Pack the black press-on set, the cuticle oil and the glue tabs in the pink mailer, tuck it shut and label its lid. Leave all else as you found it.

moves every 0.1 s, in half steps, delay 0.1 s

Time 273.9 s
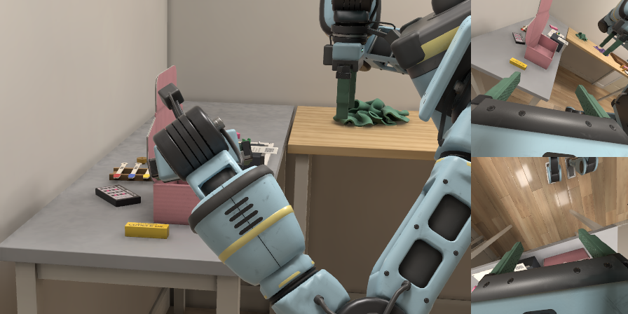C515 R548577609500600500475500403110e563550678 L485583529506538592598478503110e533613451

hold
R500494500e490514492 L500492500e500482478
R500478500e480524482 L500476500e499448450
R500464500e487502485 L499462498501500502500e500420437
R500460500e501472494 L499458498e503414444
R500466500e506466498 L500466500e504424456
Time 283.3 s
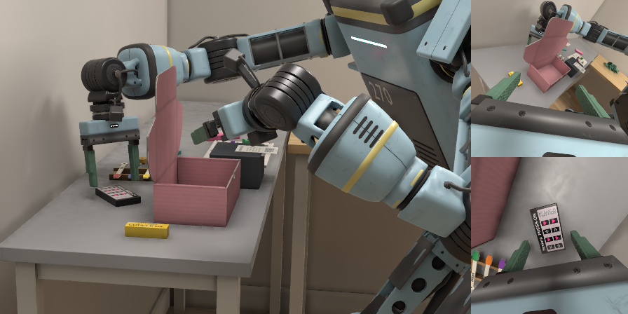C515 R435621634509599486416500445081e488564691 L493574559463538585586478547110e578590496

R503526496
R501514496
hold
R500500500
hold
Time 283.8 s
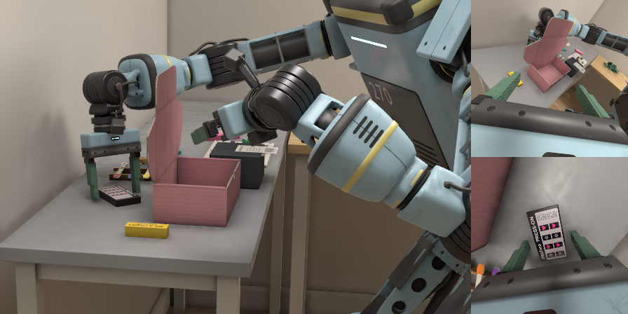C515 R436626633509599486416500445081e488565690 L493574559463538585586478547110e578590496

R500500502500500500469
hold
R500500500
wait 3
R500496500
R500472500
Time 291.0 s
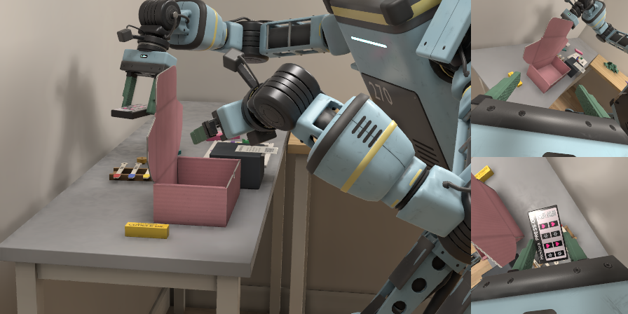C515 R445589666480592466412499548054e509556738 L492574560465538586586478545110e576590495

B491526452
B489530445
B488532440
B488532439
B489530443
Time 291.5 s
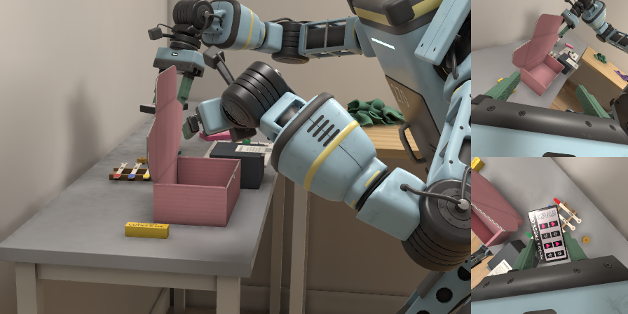C515 R464588682474592470424499564054e543556739 L489574568482538591594478527110e557590488

B491525452
B493520462
B495512476
hold
hold
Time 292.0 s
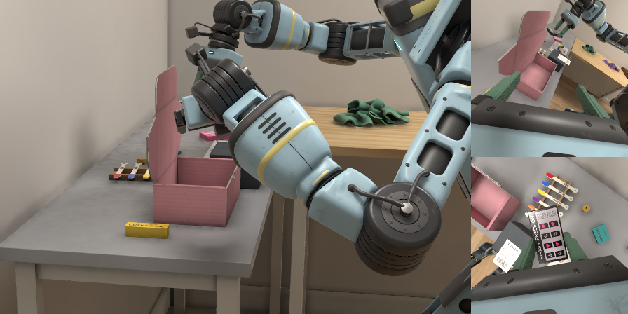C515 R479588690469592475434499575054e562556737 L488574574496538593597478514110e546590486

hold
hold
hold
hold
hold
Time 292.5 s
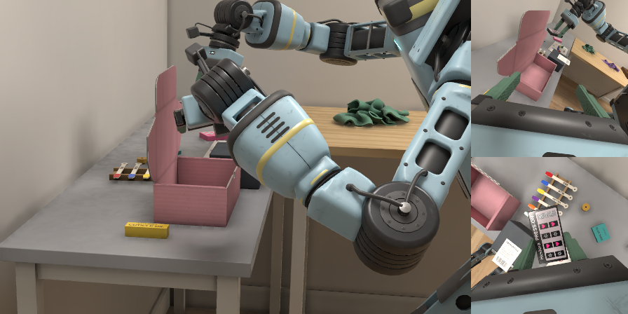C515 R479588690470592474433499575054e561556737 L488574574495538592597478514110e547590486

R504500498500502500500 L497502499499498498485
R517504482500508500500 L491508491500488487500
R535508463500516500500 L482518483498474474500
R553512442500524500500 L473526474496460462500
R567514426500532500500 L468532469494452451500
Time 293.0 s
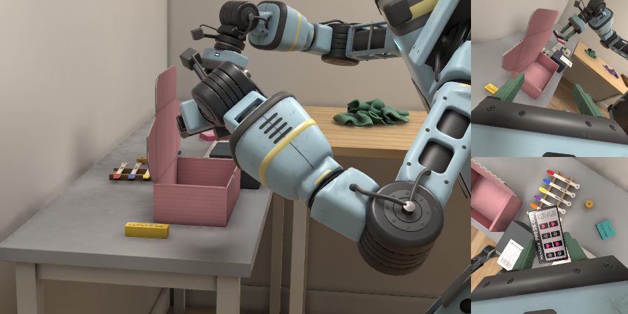C515 R484589685467592477440499580054e564557738 L485576571488540591590466527095e549589483

R566518411499536498500 L467536468495448448500
R553520399499540498500 L465538469494448446500
R530522394501544497500 L467538472496448446500
R509522389501544497500 L466536475496446446500
R482520389500542500500 L467538481494446446500e481494508
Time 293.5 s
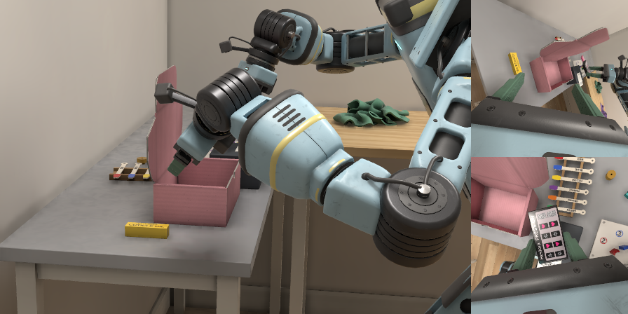C515 R497594662463592488468499595054e555562731 L477585564471553580548436560095e551584478

R463518395500542500500 L470538486495448448500
R450518402500538500500 L471538493494448446500
R449516412498532501500 L473538496494446446500
R458512434498524501500e457500423 L473536501494446446500
R471506459500516500500e471484454 L476536506496448446500
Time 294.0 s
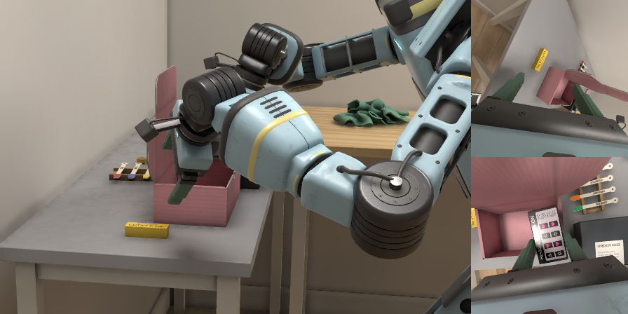C515 R487599634461592502504500600054e532569702 L469596561468573560479433571095e543583483

R485502481 L477536512496448446500
L477536517495448448500
R501500502498500501500 L478536523494446446500
R499500503 L480534526494446446500
L481532528493448449500
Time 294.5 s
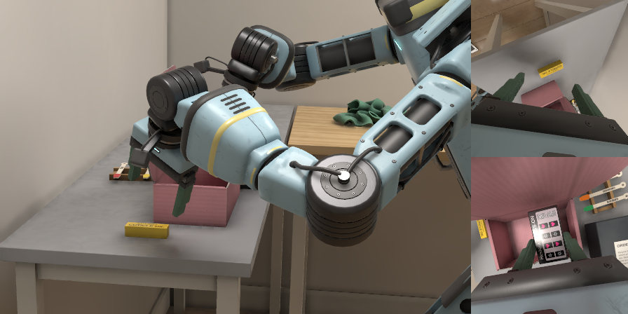C515 R483600629461592504511500599054e529567696 L462607565486589542416466543095e526584501

R500500500 L483530527495452453500
L487522523496464463500
L491516516498476474500
L495506507498488488500
hold
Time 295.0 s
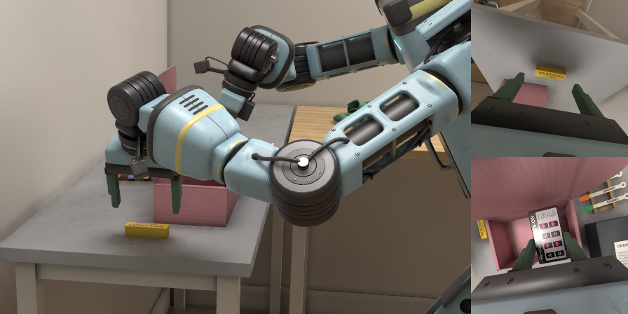C515 R483600629461592504511500599054e529567696 L458613571504593537401500511095e519583513

hold
hold
hold
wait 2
R498526501501502497500 L499520507
R496554505499502494500 L499540516
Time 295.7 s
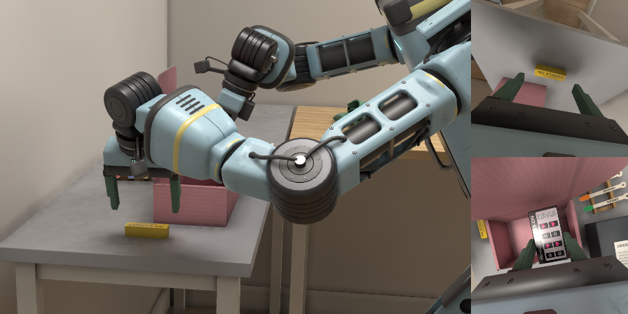C515 R483601629461592504512500599054e529568696 L458613571504593537401500511095e519583513

R496572505499502494500 L500546521
R496572505499500494500 L499538519501502502500
R498566501 L500532513
R500552500 L500528509
R503540501 L501516506
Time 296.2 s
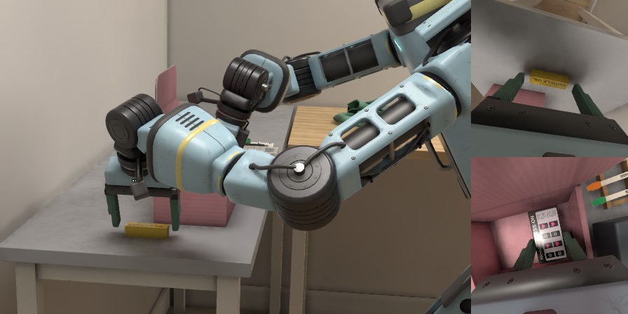C515 R482617630466594504512500599054e532574696 L458623575504593537401499512095e520586515

R501528502
R500514500 L500500500
hold
hold
hold
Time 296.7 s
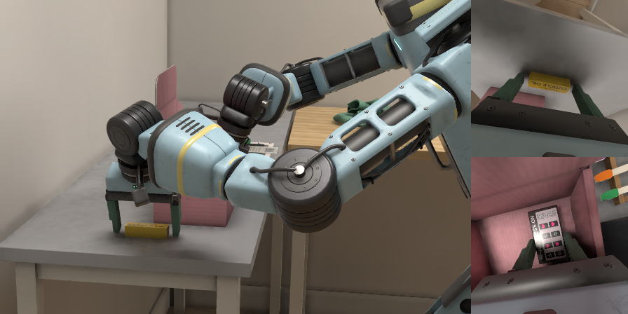C515 R483624630466594504512500599054e533577696 L458625576504593537401499512095e520587516

R500500500500500500510 L500500500500500500475
R500500500500500500509
hold
hold
R502496499 L500494500
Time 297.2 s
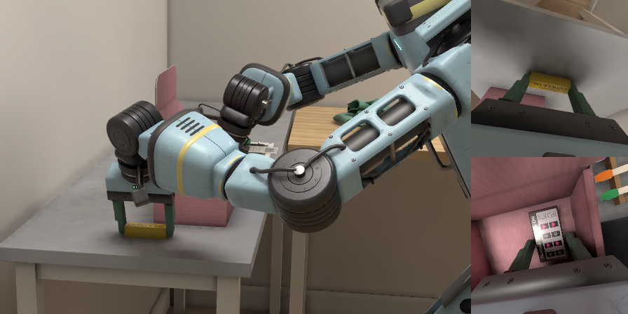C515 R483624630466594504512500599063e533577696 L458625576504593537401499512074e521587516

R509476500 L500470500
R517452498 L503444496501506502500
R524434499 L512436485501530506500
R528426501 L521446471502554512500
R526426515502502499500e490456519 L527464461502568517500
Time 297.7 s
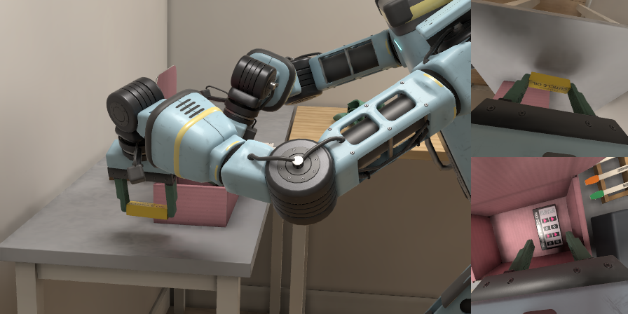C515 R487610629466594504512500599063e531573697 L460613572507593537406494533074e519582512

R525434534502506499500e495442537 L528478458503576519500
R521448570500510500500e515452562 L527484461503578519500e504476464
R517460600501512502500e535454583 L526486464501578520500e504472464
R513466615501514502500e549452592 L528486467501578520500e504470464
R512470616500516500500e557460587 L528486472500578521500e504466464
